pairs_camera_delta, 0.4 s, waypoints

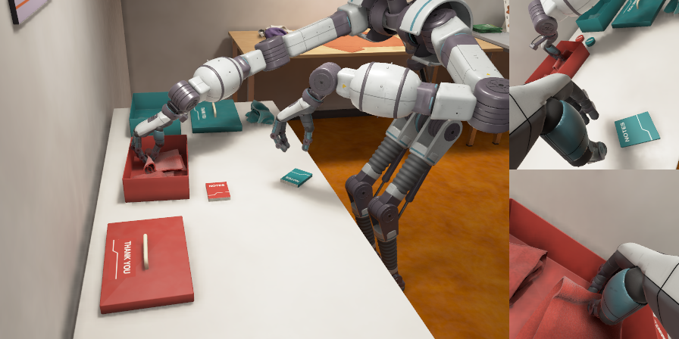R -371 -43 1649, -10 88 46, -98 -2 -17, 4, tips 18 47 152, 30 70 154, 6 73 154. L 130 -78 1501, 10 90 42, 92 8 -39, 43, tips 21 -26 153, 30 -90 155, 6 -90 154. Base. Camera 789, 2 -88 -47

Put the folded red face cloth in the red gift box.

R: position x=-3 y=+0 z=+0 rotation rx=-0.4 ry=-1.2 rz=+3.4 grip=-4 thumb thumb_x=+5 thumb_y=+17 thumb_z=-6 index index_x=-1 index_y=-9 index_z=-3 middle middle_x=+0 middle_y=-4 middle_z=-2 | L: position x=+0 y=+0 z=+0 grip=-1 thumb thumb_x=+0 thumb_y=+0 thumb_z=+0 index index_x=+0 index_y=+0 index_z=+0 middle middle_x=+0 middle_y=-1 middle_z=+0 | base forward=+0 left=+0 turn_left=+0.0
